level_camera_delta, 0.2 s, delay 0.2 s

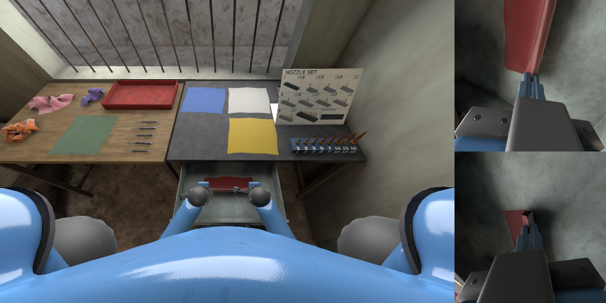R 125 784 251, 0 91 41, 0 41 -91, 3. L -110 785 251, 0 91 41, 0 41 -91, 3. Base. Head 0 58. Camera 1547, 0 85 53, 100 0 0

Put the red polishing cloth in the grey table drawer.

R501519482501500500499 L499519483501499500499
